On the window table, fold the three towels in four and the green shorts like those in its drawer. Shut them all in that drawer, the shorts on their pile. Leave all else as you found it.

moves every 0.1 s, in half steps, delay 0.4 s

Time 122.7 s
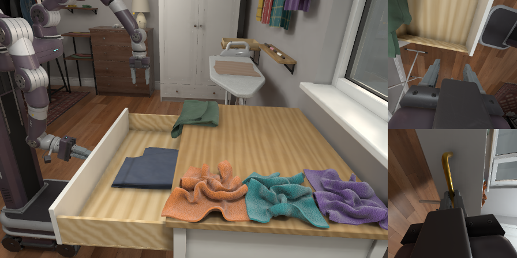C525 R398654498595531495531405498012e355568494 L438599590500600500400500505059e389490599

R501498502
hold
hold
R496494502500500500511
R486478504
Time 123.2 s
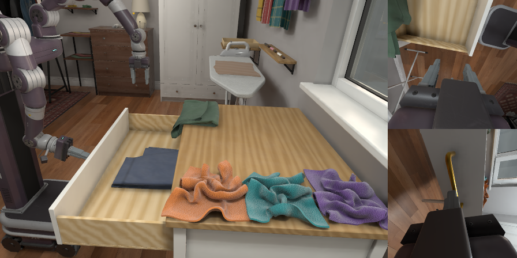C525 R394654498594533494533406496000e354569493 L437599589500600500400500505059e390491599

R475460508498500501512
R472446510493506503500
R472440510486512508508
R480438513487512516500
R487438514492510523511
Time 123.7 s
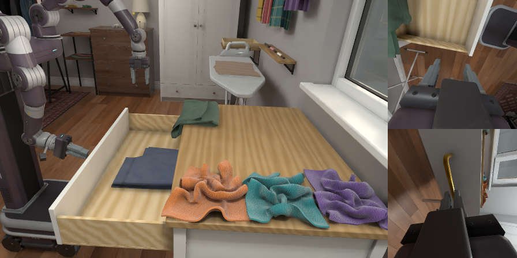C525 R392651499594534494533406496022e354567493 L437598589500600500400500505059e390491599

R489432520503506527500
R488426523511502530508
R488428523513500531500
R492436521513498531500
R497452519510498533500
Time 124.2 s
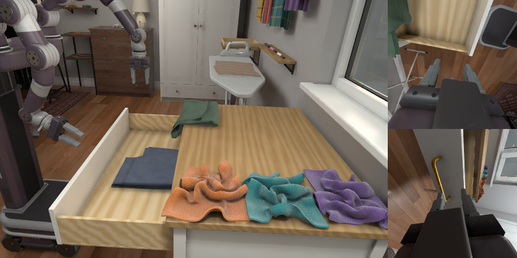C525 R387635502587547484548412500042e365550503 L438599590500600500400500505059e390491599

R501468517506498534503
R502474514507496536500
R502474514507496536500
R501474513504496535500
R501474513502496536504
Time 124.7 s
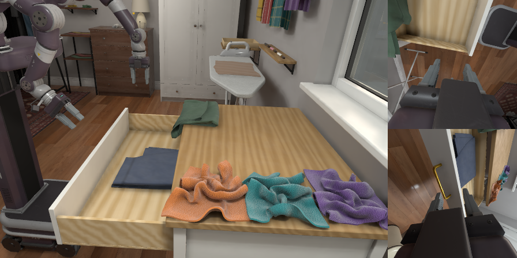C525 R385619507568572491572431492053e373517509 L437598589500600500400500505059e390491599

R502474514503496538500
R500474515503496538500
R499472513503498538500
R499472513502498536500
R500472511503498532500
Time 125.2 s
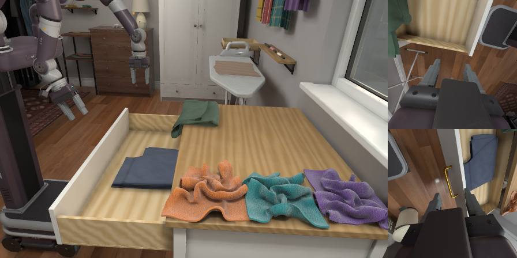C525 R385613511541591496591459492057e373494512 L437598589500600500400500505059e390491599

R499476509502498530503
R499482509501498523500
R499488507502498514500
hold
R498496501499500503500
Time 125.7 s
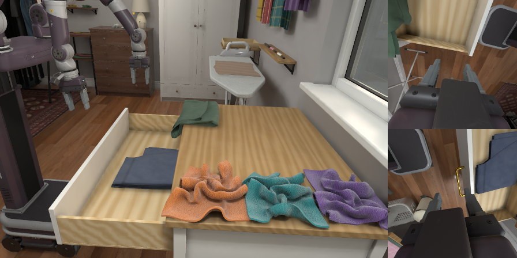C525 R386606514510600499599490493057e371480515 L437598590500600500400500505059e390491599

hold
hold
hold
hold
hold
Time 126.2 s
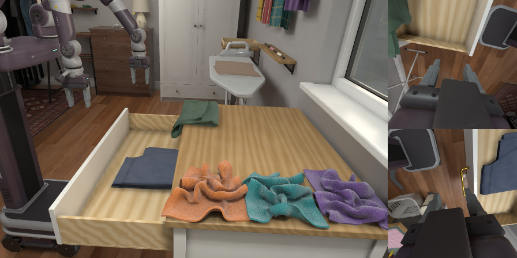C525 R386604515500600500600500495060e371478516 L437598589500600500400500505059e390491599

hold
R498500501
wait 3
R515498511501500502500 L491502489500500504500
R537498521501502506497 L480504474501502506500
R561498530500502511500 L473506462500502511500
R575498538502502514497 L467508453501502513497
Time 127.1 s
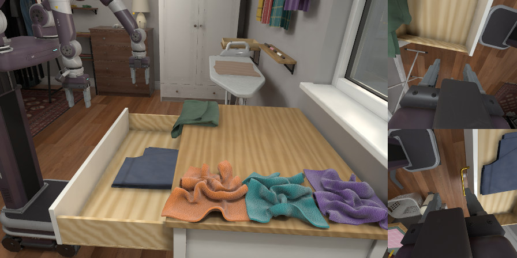C525 R386604515500600500600500494060e371478516 L437598589500600500400500505059e390491599

R581498541502502514500 L463510449502502514500
R578498540502502514500 L463508449500504515500
R570498537503504512500 L466506456499504513500
R561496530502502510500 L469506463499502513500
R545496524501502506497 L477504471499500509500
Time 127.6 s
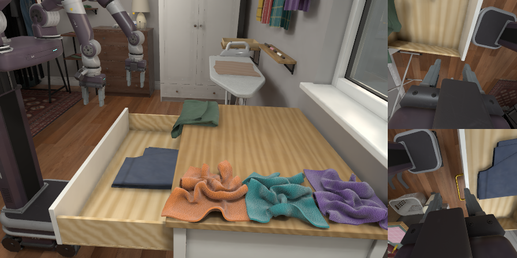C525 R401604522490600500599510493056e376482520 L431601580492600501401492507056e389493594

R531498517502502504500 L484504478501500506500
R515500509501500502500 L491500489
L497498497
hold
hold
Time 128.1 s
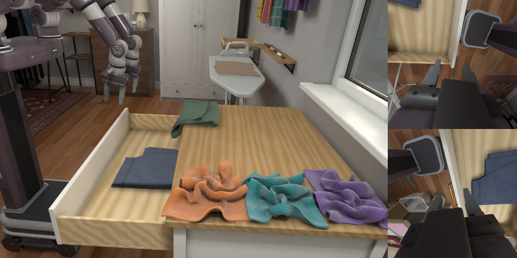C525 R418604531480598502597520491053e384493525 L424603570481598502402481509056e389496587

B502500500
B506501500
B513502501
B521503501
R503500501 B528504501
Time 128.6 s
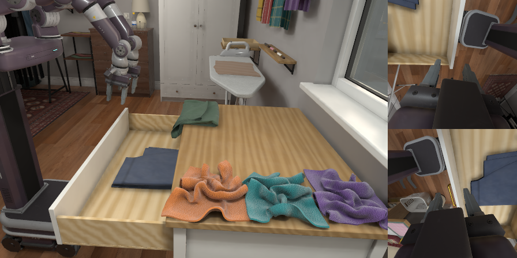C525 R419604531479598502597521491053e385495525 L423603569480598502403480509056e389497586

B535505501
B540505502
B545506502
B550507502
B554508503
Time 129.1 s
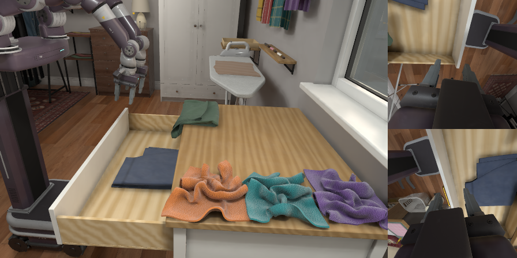C525 R430604532479598502597521491053e394496526 L434603570480598502402480508056e398497586

B557508503
B559508503
B560509503
B561509503
B561508502
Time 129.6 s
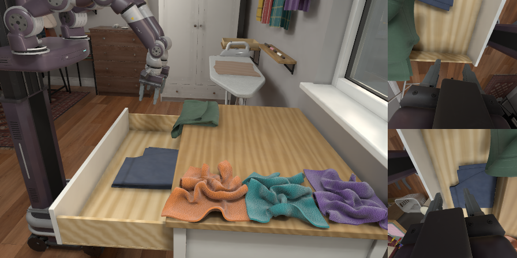C525 R457604535479598502598521492053e420496528 L461603572480598502402480507056e423497589

B559508502
B557508503
B555508503
B551507502
B546507502
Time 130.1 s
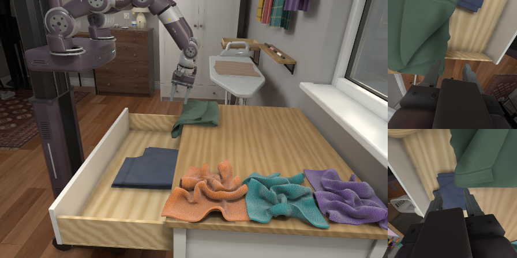C525 R491604538479598501598521493053e453495531 L494603576480598501402479507056e457497592

B541506502
B536505502
B530504502
B523503501
B515502500
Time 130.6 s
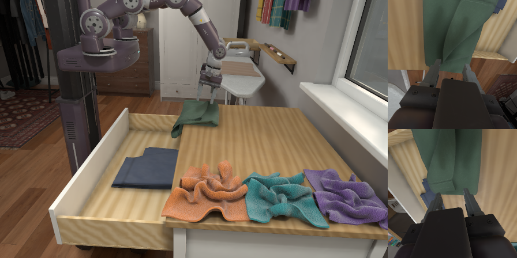C525 R520604542479598501598521494053e483495534 L523603579479598501402479506056e486497595

B508501500
hold
hold
hold
hold
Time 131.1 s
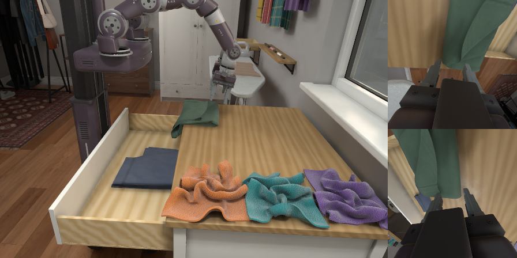C525 R533604543479598501598521494053e498495536 L536603581479598501402479505056e500497596

hold
R500510500 L500510500
R499520498 L499520498
R501532497 L501532497
R503540497 L503540497
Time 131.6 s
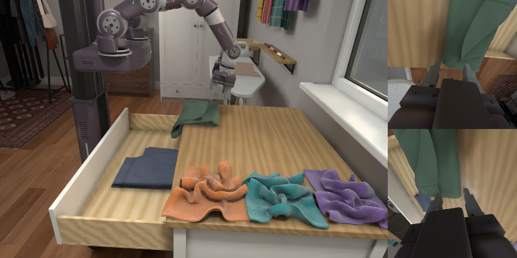C525 R533604543479598501598521494053e499495536 L536603581480598501402480505056e501497596

R501544497 L503544497500502500500
R501542497 L503544497
R501542497 L501544497
R499542498 L497544499
R498538501 L496540500
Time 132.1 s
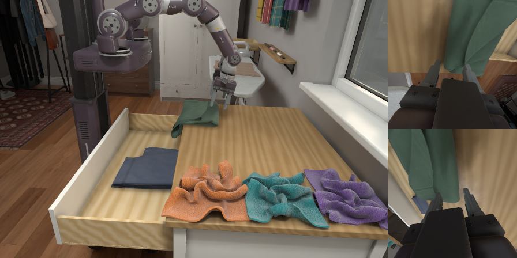C525 R534612543479598501598521494053e501501536 L537611580479598501402479505056e503503596

R496532502 L496534500
R496524502 L497524499
R498516501 L497516499
R498508501 L498508501
hold
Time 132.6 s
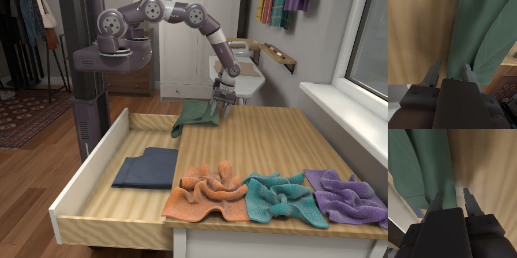C525 R534624542479598501598521494053e503512536 L537623580479598502402479506056e505515595

L496498502
hold
hold
R497502499 L498502501
R497506499 L498506501
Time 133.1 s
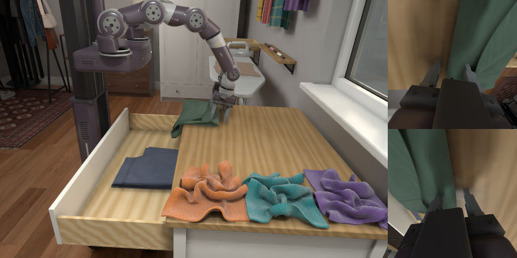C525 R534627542479598501598521494053e503516536 L537627580479598502402479506056e505519595

R498504501
hold
hold
R498504501 L497506499
R498506501
